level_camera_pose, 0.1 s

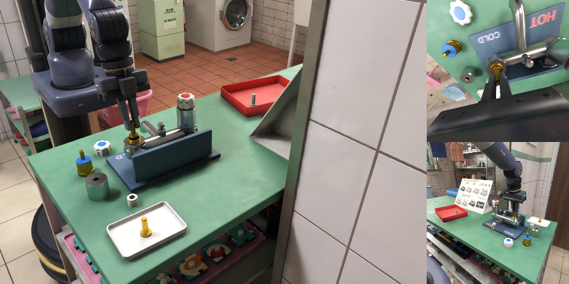R -190 417 737, 15 97 -20, 81 -1 58, 10. Base. Camera 552, 0 54 84, 100 -1 0
R452604434515597480581499558010 B500500500

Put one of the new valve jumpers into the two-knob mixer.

R452607434515597480581499558000
